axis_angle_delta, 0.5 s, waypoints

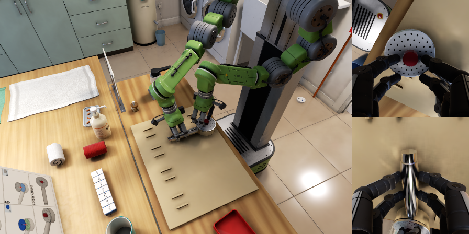R 534 142 31, -18 21 -96, -7 -98 -20, 21, tips 19 -19 146, 18 18 146, -18 18 146, -18 -17 146. L 418 136 64, 0 0 -100, 86 51 0, 32, tips 19 24 146, 18 -24 147, -18 -24 147, -18 24 146. Camera 808 674 825, -29 -60 -75, -89 45 -2

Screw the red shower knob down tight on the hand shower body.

right position: 0.0 0.0 0.0; rotation: -0.25 -0.96 -0.14 0.1; gripper: 0.6; thumb: 0.0 2.3 -1.1; index: -0.1 -3.3 -1.9; middle: -0.1 -3.2 -1.7; ring: -0.1 3.1 -1.6
left position: 0.9 1.7 0.0; rotation: 0.00 0.00 1.00 65.1; gripper: 3.2; thumb: 0.0 0.1 0.0; index: 0.0 0.0 0.0; middle: 0.0 0.0 0.0; ring: 0.0 -0.1 0.0
